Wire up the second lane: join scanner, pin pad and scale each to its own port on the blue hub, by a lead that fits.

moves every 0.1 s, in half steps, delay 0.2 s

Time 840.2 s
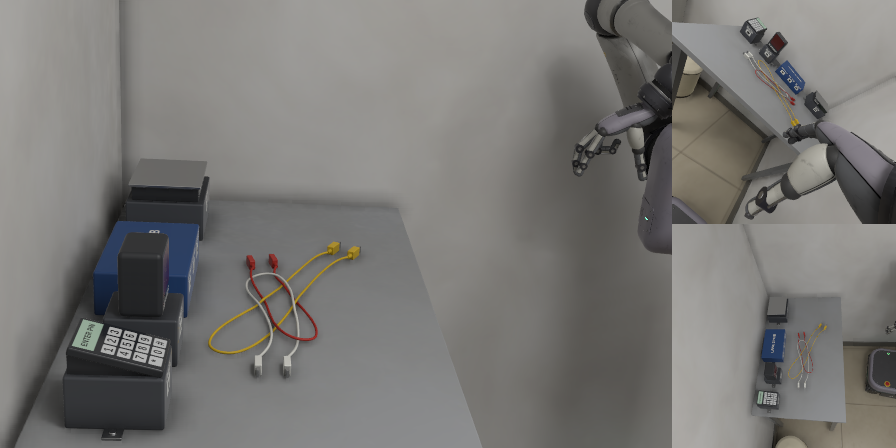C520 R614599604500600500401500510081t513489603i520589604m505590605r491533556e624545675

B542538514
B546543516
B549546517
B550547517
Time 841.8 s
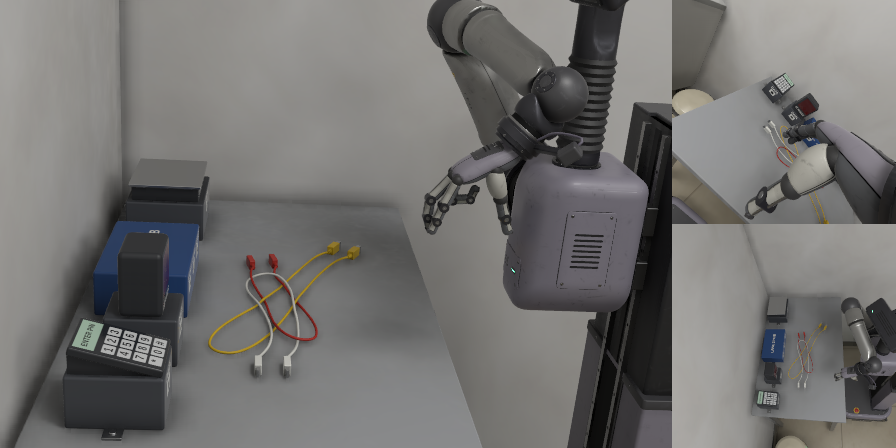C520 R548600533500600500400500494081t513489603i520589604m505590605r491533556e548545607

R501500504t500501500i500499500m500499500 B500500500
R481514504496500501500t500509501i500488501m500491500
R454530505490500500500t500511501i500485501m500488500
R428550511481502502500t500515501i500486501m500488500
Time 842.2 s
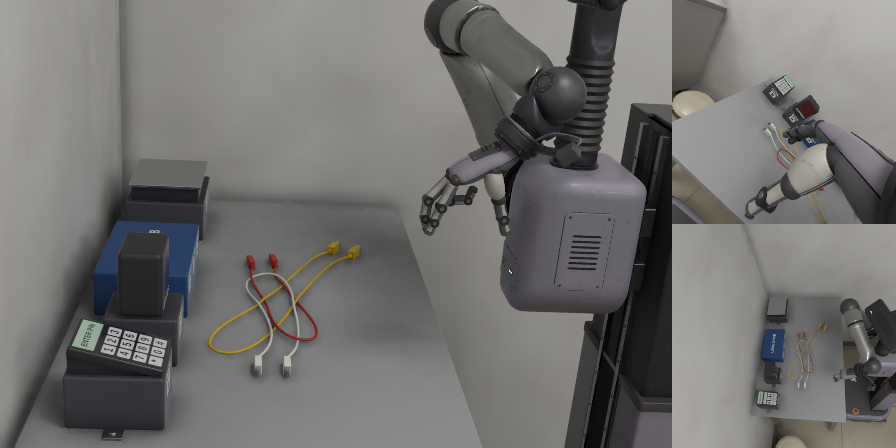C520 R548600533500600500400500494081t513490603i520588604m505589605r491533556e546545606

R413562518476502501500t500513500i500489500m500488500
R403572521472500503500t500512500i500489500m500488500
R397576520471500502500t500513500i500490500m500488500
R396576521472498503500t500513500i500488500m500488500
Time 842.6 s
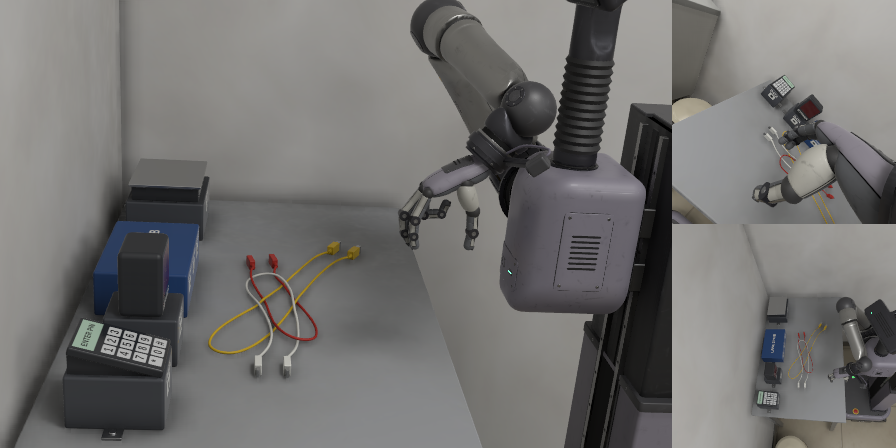C520 R538606534499600491400499495057t513504605i520572606m505576605r491533556e541548611

R394576522473498500500t500511500i500494500m500489500
R392574524473496500500t500503500i500494500m500495500
R391572522473496500500t500503500m500496500
R391570522473496500500t500502499i500496499m500498499
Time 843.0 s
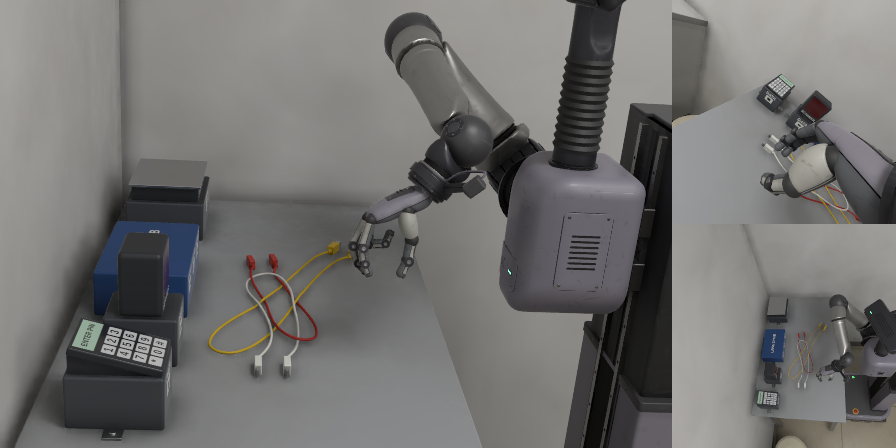C520 R519620537499596474400497494027t513520605i520559606m505560605r491533556e531560624

R393568521474496502500t501509498i500495499m500495499r500501498
R404564519477496502500t500501500i500501500m500499500r500501500
R418556517481496502500i500502500e479570541
R440546513r500500501
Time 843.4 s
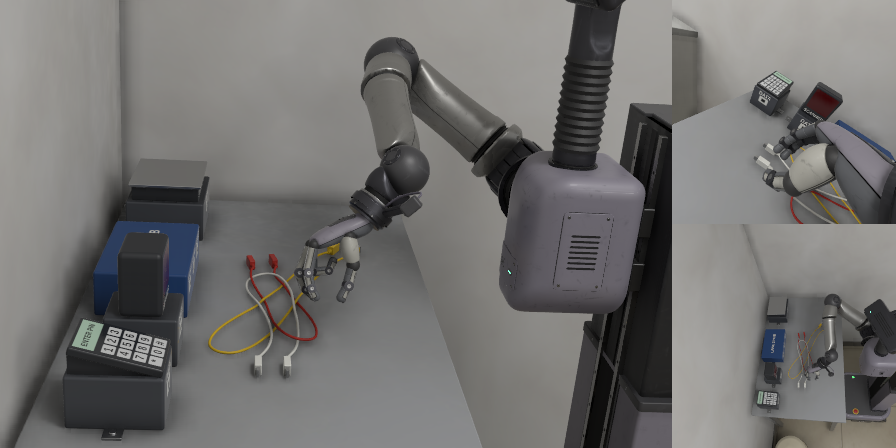C520 R503630540499592461400496492021t513522604i520555605m505557605r491534555e526569632

R458538507i500501500
R477524502497500500500
hold
hold
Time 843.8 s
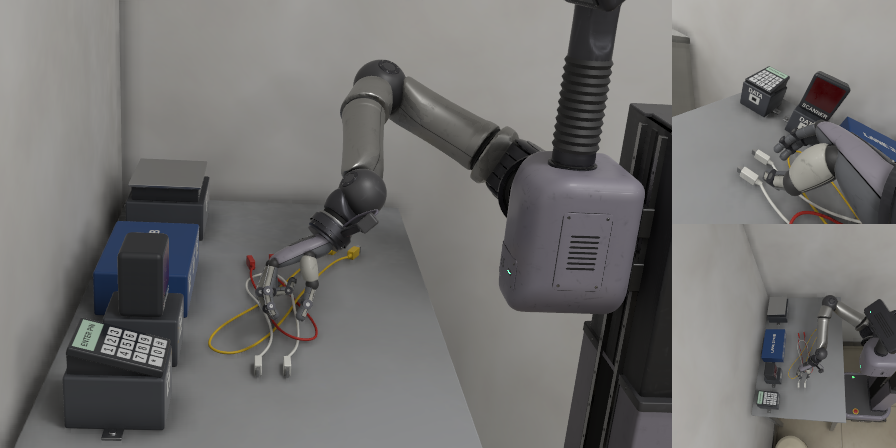C520 R490640543500588453401495491023t513522604i520557605m505557605r491534556e523579637

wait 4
R503498498
hold
hold
R500498497
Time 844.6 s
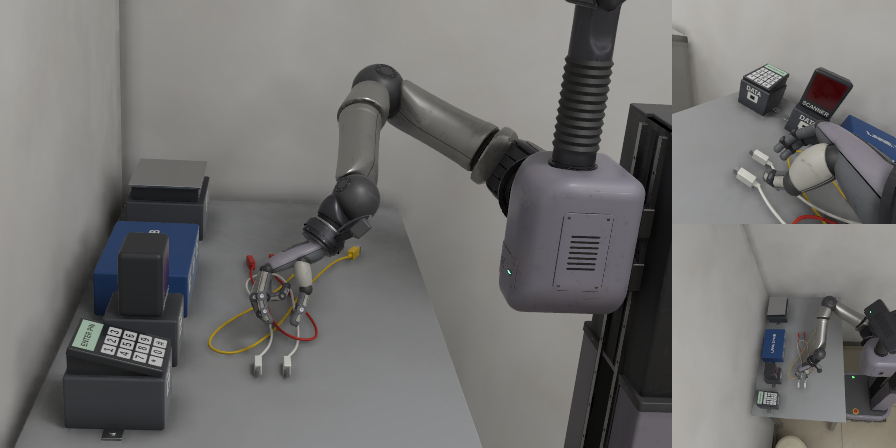C520 R490640543500588452401495491023t513522604i520557605m505557605r491534556e523580637

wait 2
R508512484501502502500t500502500i500498500m500498500
R514526472t500506499m500498499
R519542466501502502500t500502500i500498500m500498500
R517552467t500506498i500497499m500497499r500500499
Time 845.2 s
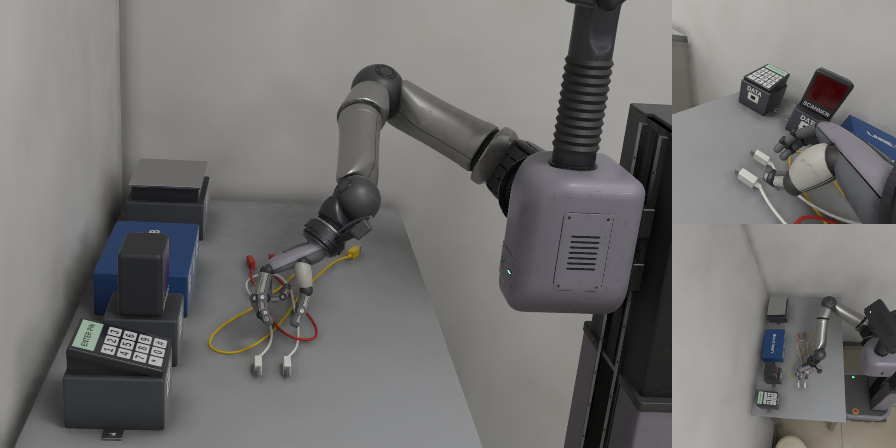C520 R490642541499588453400495492020t513523604i520556605m505556605r491534556e522580635

R513552478t500499500i501500500m500501500r500499500
R508546487500502500500i500500501m500500501
R505536494t500497501i500501501m500501501
R502528496
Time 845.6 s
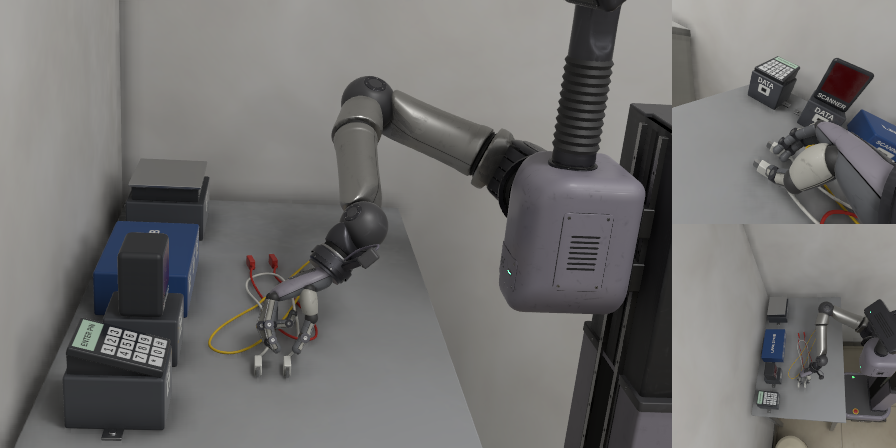C520 R493650537499588453400495492017t513526604i520555605m505555605r491534555e518585629

R503518498
hold
hold
R502502499
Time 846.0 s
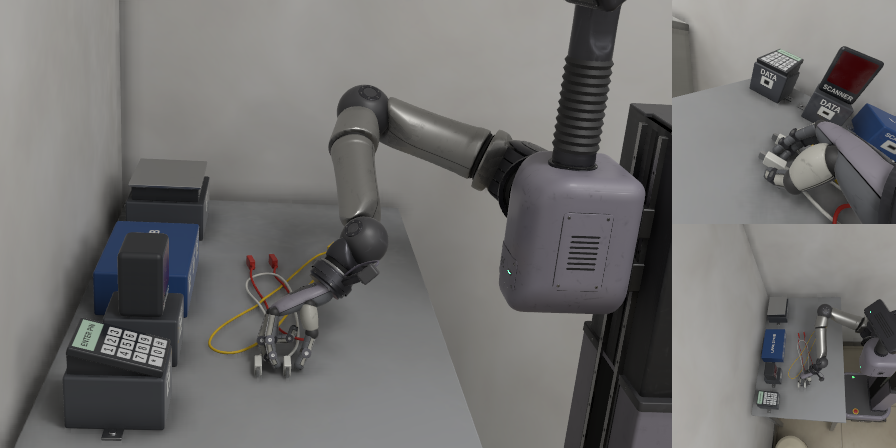C520 R493654536498588453400494493019t513524604i520555606m505555605r491533556e517587628

hold
hold
hold
R503504500500498500500
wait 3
Rt500504500i500494500m500496500
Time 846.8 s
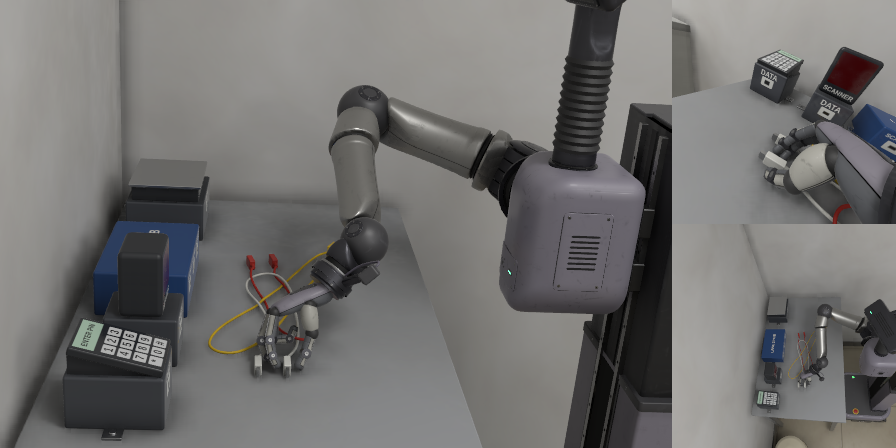C520 R493654537498588453401494492019t513524604i520555606m505555605r491533556e517587629

Rt500505500m500495500
Ri500493499
Rt500504500i500493499m500495500
Rt500504500i500494500m500495500
Rt500499500i499500500m500495500
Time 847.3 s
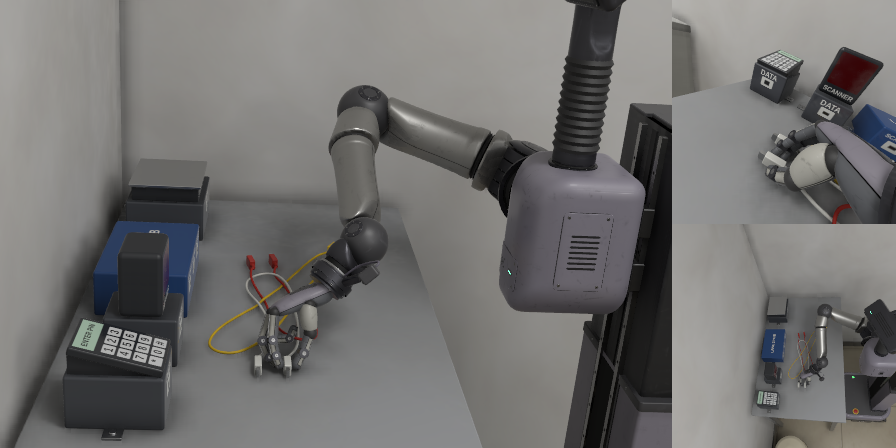C520 R493654537498588453401494492011t513528604i520550606m506552605r491533556e517587629

Rm499494500
Rt500502500i499497499m499499500
Rt501511497i499492498m499497498r500501499
Rt502519494i499489497m499494497r500500497
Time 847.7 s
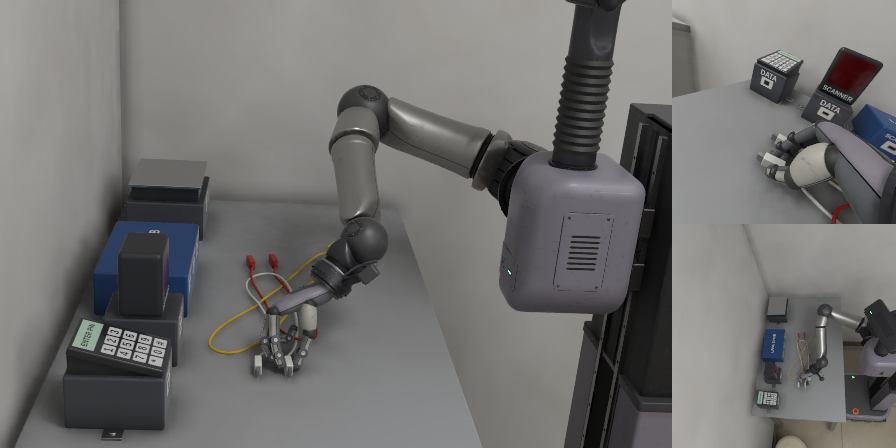C520 R493654537498588453401494492009t513527605i520548606m506549606r491533556e517587629

Rt502522491i498488495m499491495
Ri497488495r500500498
Rr500500498
Rt503520492r500500498
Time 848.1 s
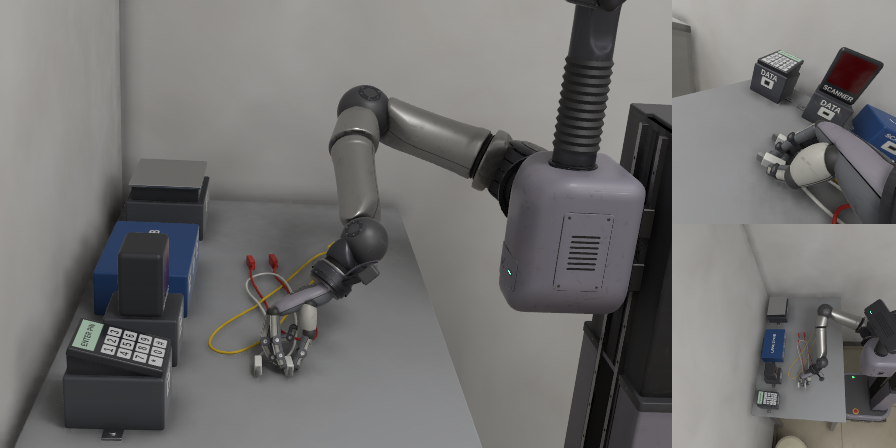C520 R493654537498588453401494492005t512530604i521546606m505548605r491533553e517587629

Ri497488495r500500498
hold
Rm500492497r500500498
R502490499500502497500
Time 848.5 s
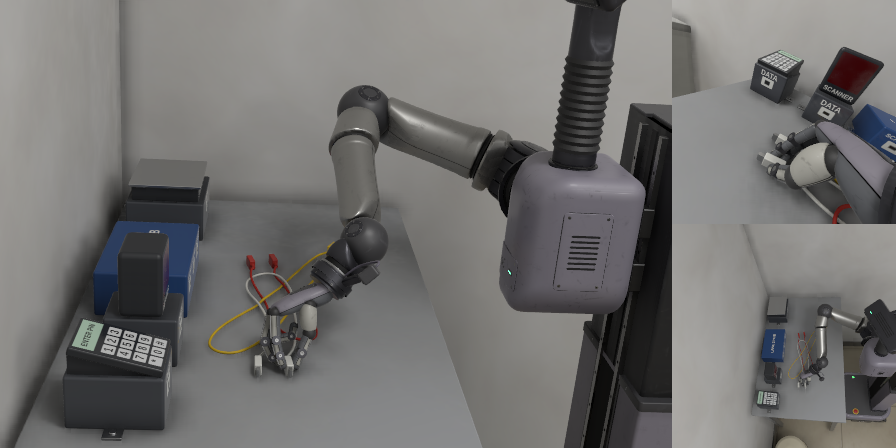C520 R493654537498588453401494492005t512530604i519546606m505548605r491534551e517587629

R499468498498506494500e505488506
R496448498490512487500i499487495r500501498
R492442499484520479500t502514495i499490496m500495497
R490448500480526473500
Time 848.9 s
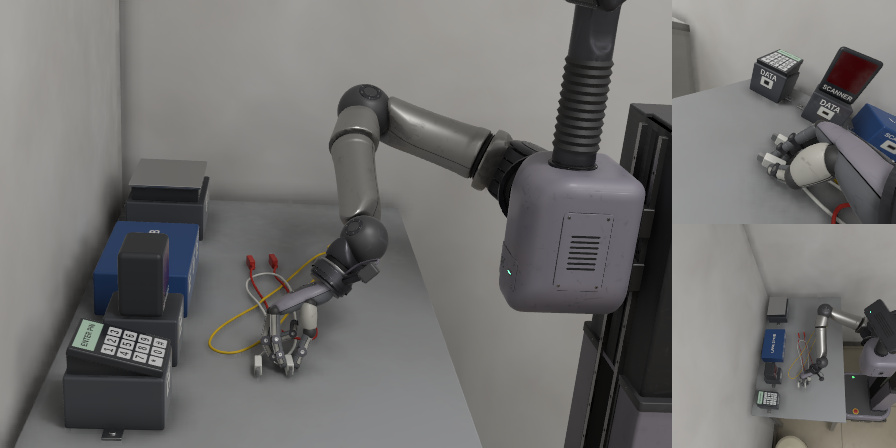C520 R493651536499588452400496494005t512530604i519546606m505548605r491534549e518586630

R490458500478528471500r500501499
R488466501477530470500m499494498
R487474502477530470500
R485480504477530470500
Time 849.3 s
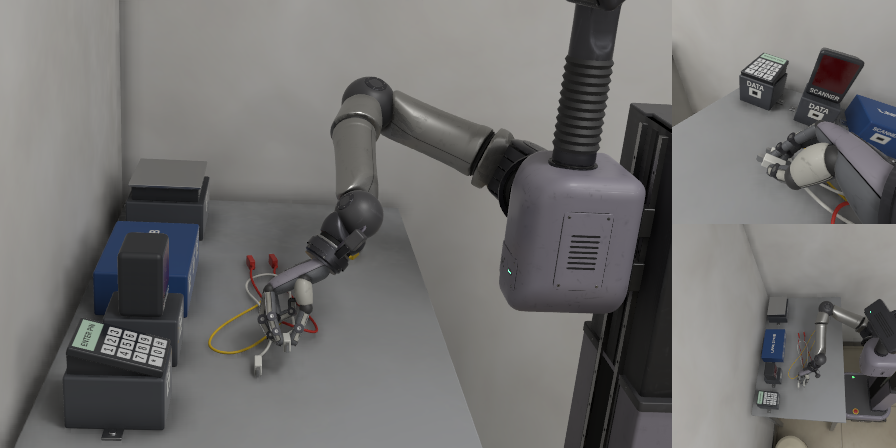C520 R491643536504582442401510508005t512529604i519546606m506548605r491535547e519584632

R486484505476530471500
R485486506476530471500
R486490505474530469500
R485492506474528469500
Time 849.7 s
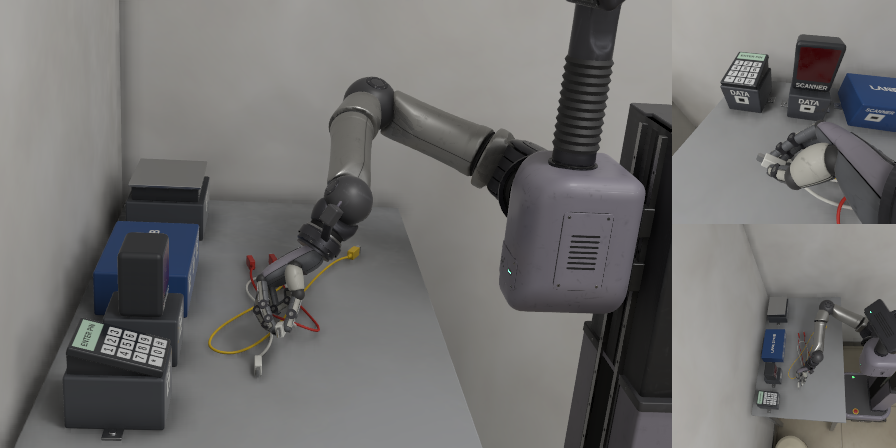C520 R489640537506573432406527520005t512529604i519546606m505548605r491535547e520585634

R485494506474528469500
R486496508476528471500
R486496508476530471500
R484498509476530471500
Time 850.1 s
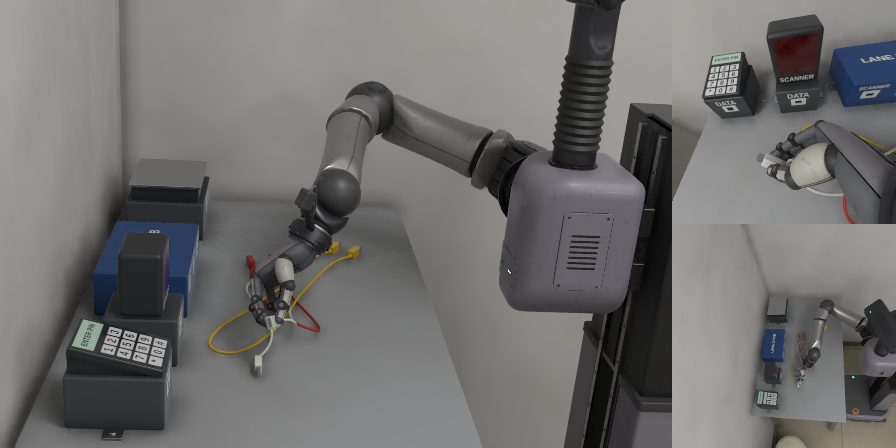C520 R486638538506559420418549530005t512529604i519546606m505548605r491535547e520589638

R484500509474528469500
R484502509474528469500
R484502509474528469500t504515495r500501500
R484504509474528469500
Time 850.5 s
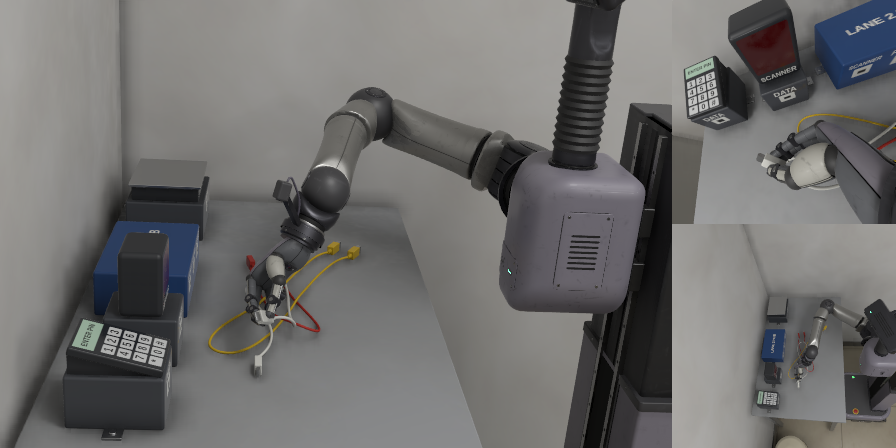C520 R483637539500546411434566535005t512529604i519546606m505548605r491535547e521592641

R483506510474528469500e504530519
R483506510474528469500
R483506510474528469500
R483508510474528469500
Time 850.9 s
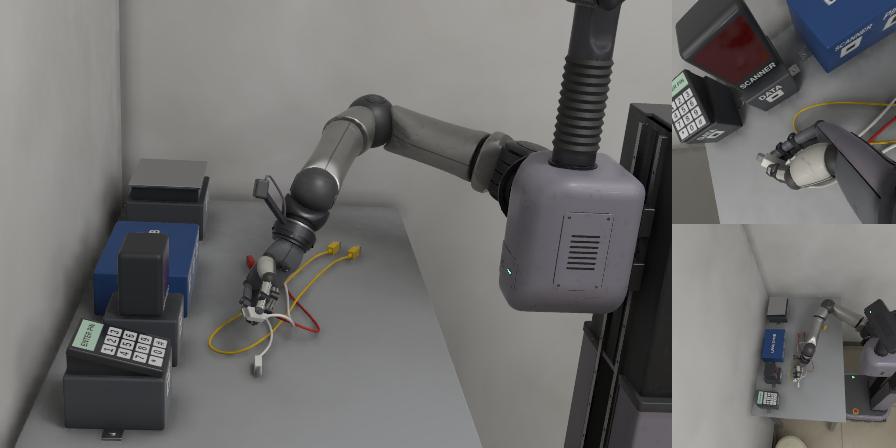C520 R480638541493533406452582532005t512529605i519546606m505548605r491536547e521596644

R483510510474528469500
R484510512474528469500
R481512512474528469500
R481514512474526469500
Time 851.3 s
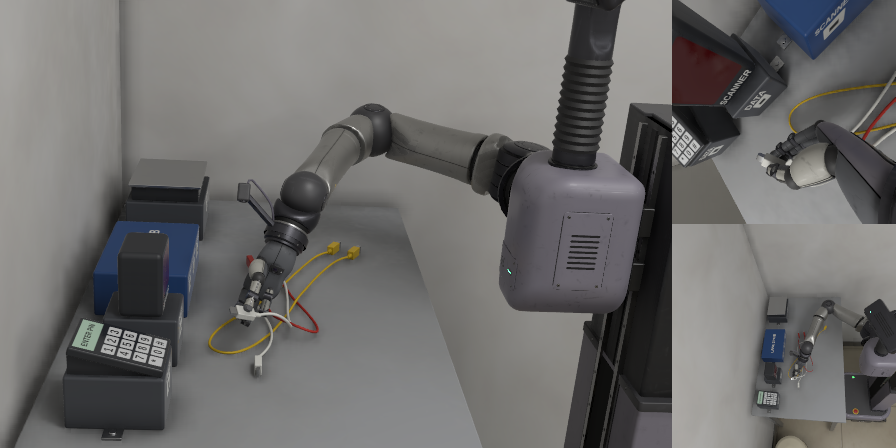C520 R476639543482521404473593525005t512529605i519546606m505548605r491536547e522600646

R478516511474526469500
R477520512474526469500
R476522511474528469500
R474528509478524471500
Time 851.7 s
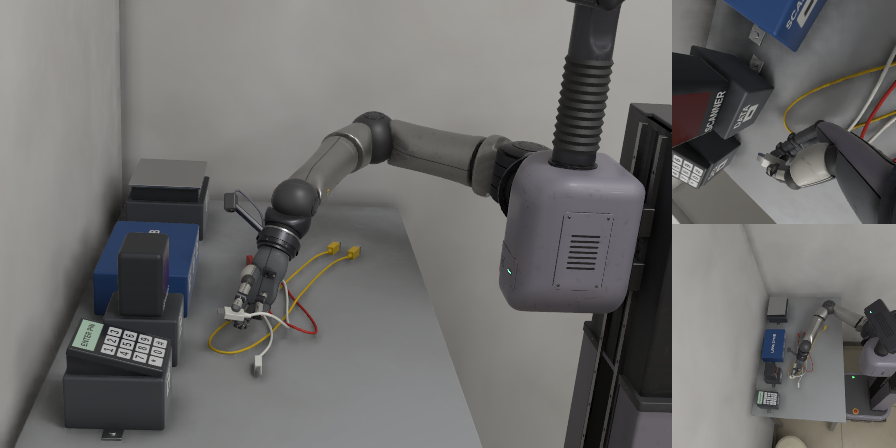C520 R473641545472512405490598515005t512529605i519546606m505548605r491536547e523603648

R472530506484516479500
R477528502492510489500
R486518501496504495500
hold
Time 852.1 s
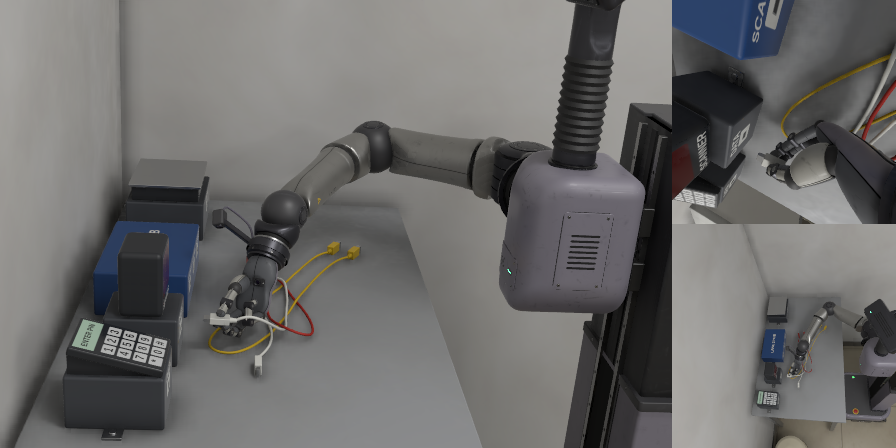C520 R468645547460505408508600502005t512529605i519546606m505548605r491536547e523608648

hold
hold
hold
R489500496502504496500
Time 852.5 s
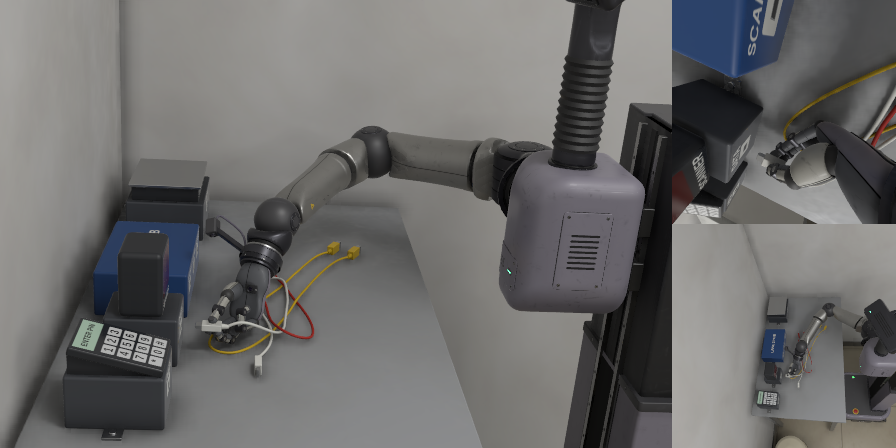C520 R466647547459504409510599500005t512529605i519546606m505548605r491536547e523609648

R478500494505506494500
R477500492505506494500
hold
hold
hold
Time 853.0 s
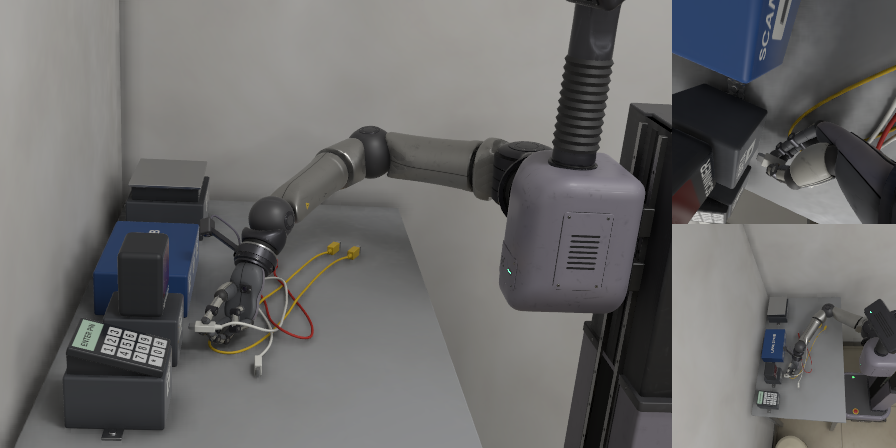C520 R463647547456507410513599502005t512529605i519546606m505548605r491536547e521609645

hold
R497500500502500499500
R494500499t503515495i498489496m500495498
R492500499
R490500497
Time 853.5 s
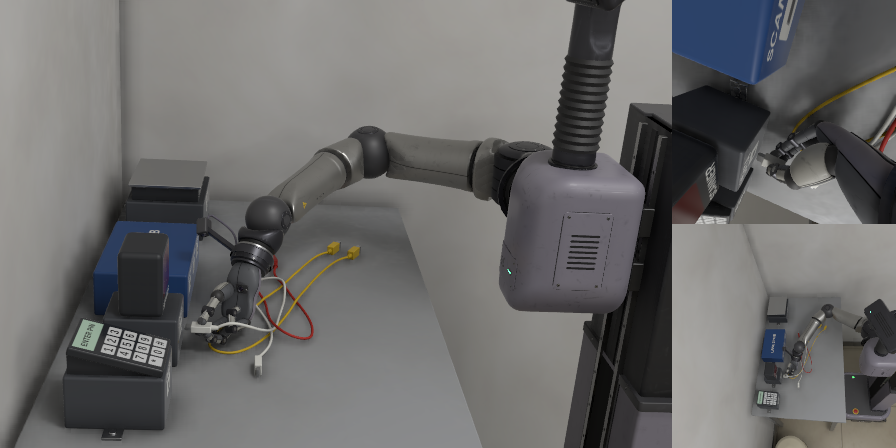C520 R462647547456508411514599502005t512529605i519546606m505548605r491536547e521609644

R489498496
R489498496
R490498497t503516494
Rt504518494i498488495m499494497
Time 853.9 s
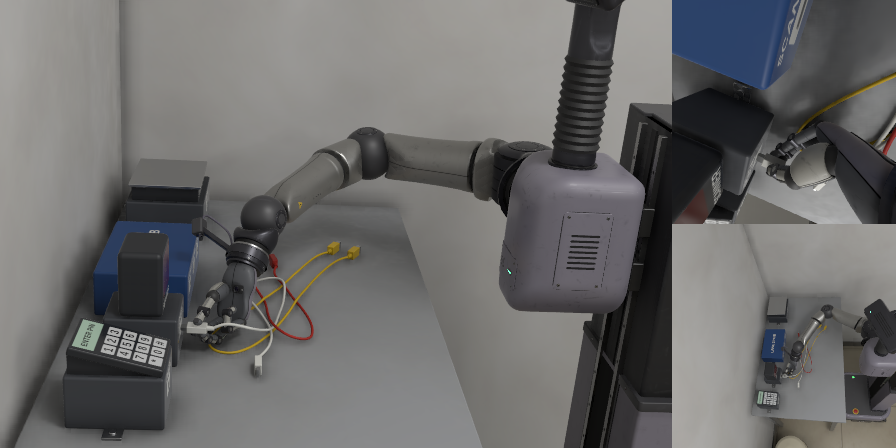C520 R461648546456509410514599503005t512529605i519546606m506548605r491536547e521609643

Rt505519492i498487494m499493496
Rt505520492i498486494m499492496
hold
hold
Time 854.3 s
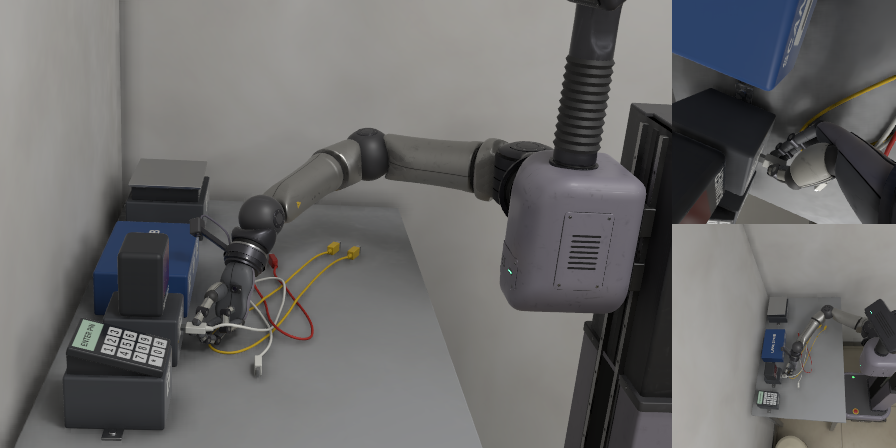C520 R460648546456509410514599503005t511530604i520545606m505548605r491536547e521609643

R494496499497502500500t506525489i493485492m499490495
R493494498493504498500t508537478i491479488m498483491
Rt509543470i490478488m498478486
R492494496t509543469i491477487
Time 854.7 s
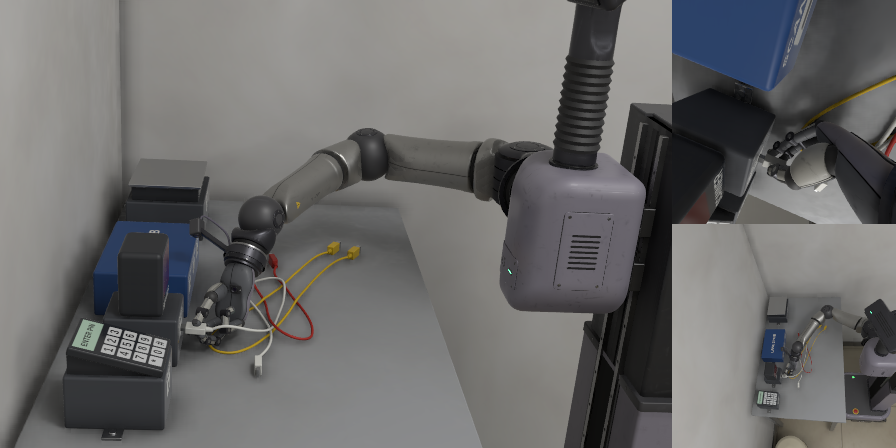C520 R460648546456509410515599502004t511530604i523544605m505548605r491536547e521610643

R489494496i492476486
R486492495t510542470i492475486
R484490495498500501500
R482488493
